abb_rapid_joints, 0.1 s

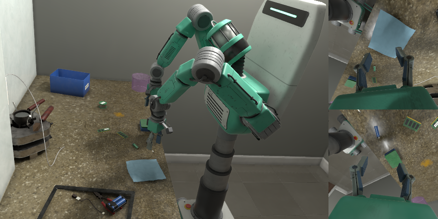R joints 156 -14 4 132 26 -25 -55, 362 -231 185, 0 -1 -100, 65 -76 1, 73. L joints 132 2 39 113 -51 -39 24, 407 73 145, 0 0 -100, 73 69 0, 60. Torso joints 333. Base. Camera 721 1218 916, -25 -86 -44, -97 22 13
T_ROB_R: MoveAbsJ [156.2,-14.5,3.7,131.7,26.5,-25.5,-55.2], vmax, fine, tool0;
T_ROB_R: g_MoveTo 72.5;
T_ROB_L: MoveAbsJ [132.3,2.0,39.2,113.0,-50.7,-38.8,24.3], vmax, fine, tool0;
T_ROB_L: g_MoveTo 60.4;
Set_torso [333.2];
Set_base [0.0,0.0,0.0];

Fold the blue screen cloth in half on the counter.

T_ROB_R: MoveAbsJ [151.9,-15.0,12.0,129.2,20.7,-21.1,-54.0], vmax, fine, tool0;
T_ROB_R: g_MoveTo 72.6;
T_ROB_L: MoveAbsJ [130.3,3.0,36.4,117.9,-58.7,-34.0,18.1], vmax, fine, tool0;
T_ROB_L: g_MoveTo 60.3;
Set_base [0.0,0.1,0.0];
